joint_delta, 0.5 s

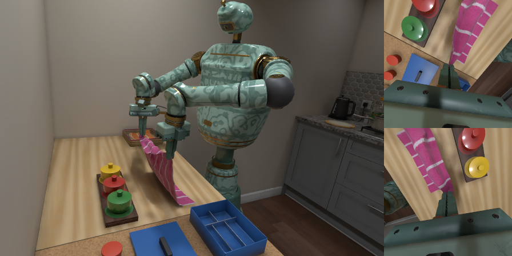R joints 57 21 -61 96 101 -123 30, 449 -72 216, 2 10 -99, 96 -27 0, 1. L joints 81 43 -93 99 110 -89 1, 460 188 216, 0 -11 -99, -99 -15 2, 2. Torso joints 449. Base. Camera 846 815 537, -57 -77 -28, -81 57 10

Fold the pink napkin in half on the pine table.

R566535505547619465477499 L557533517575571460531503 B500500500
